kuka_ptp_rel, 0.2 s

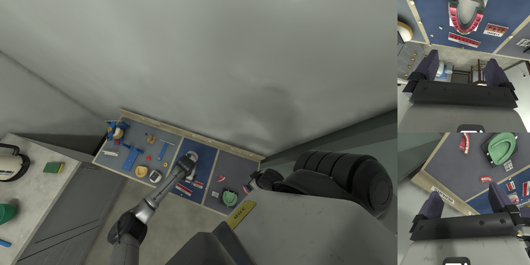R joints -65 10 0 140 4 -74 8, 20 -260 223, 0 0 -100, 0 100 0, 94. L joints 32 10 -88 87 40 -99 21, 275 11 136, -17 30 -94, -87 -50 0, 94. Torso joints 689. Base. Camera 202 -36 961, 27 -23 -94, -65 -76 0

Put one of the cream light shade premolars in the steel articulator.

L: PTP_REL {A1 0.58, A2 0.56, A3 -1.21, A4 -0.06, A5 -0.70, A6 1.83, A7 -3.10}
L: GRIP(54.0)
